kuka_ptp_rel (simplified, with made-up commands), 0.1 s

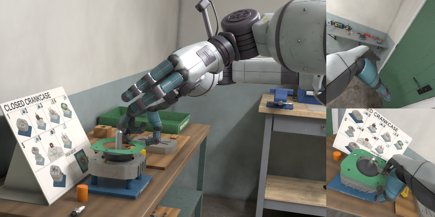R joints 111 33 -89 119 45 -90 91, 685 16 986, 6 2 -100, 99 -8 5, 28, tips 24 25 135, 24 92 139, 9 54 87. L joints 78 114 -41 138 49 -78 153, 532 590 1235, 79 4 -61, 8 -100 4, 119, tips 21 14 152, 30 -130 154, 6 -130 154. Torso joints 440. Base. Camera 272 1553 1380, 21 -96 -17, -97 -23 7

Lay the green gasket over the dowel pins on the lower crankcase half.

R: PTP_REL {A1 -0.35, A2 -0.08, A3 -0.18, A4 -0.12, A5 -0.44, A6 0.14, A7 0.09}
R: GRIP(25.6)
L: PTP_REL {A1 0.02, A2 0.05, A3 -0.06, A4 0.00, A5 0.00, A6 0.07, A7 0.01}
